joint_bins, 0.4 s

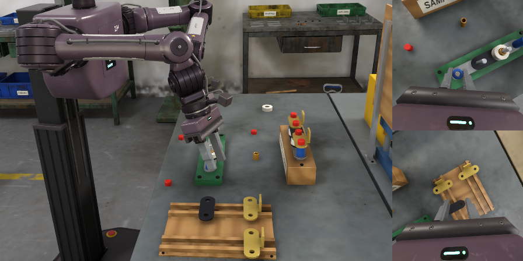R joints 127 61 -127 100 -69 1 -40, 555 -368 183, 33 -8 -94, -24 -97 -1, 39. L joints 93 37 -109 123 -60 -32 -31, 445 63 65, 44 -17 -88, -36 -93 0, 23. Torso joints 714. Base. Camera 769 -1267 684, -25 87 -41, 96 26 -4

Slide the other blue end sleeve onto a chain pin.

128 128 128 128 128 128 128 90 122 127 124 124 135 123 122 83 128 128 128 128
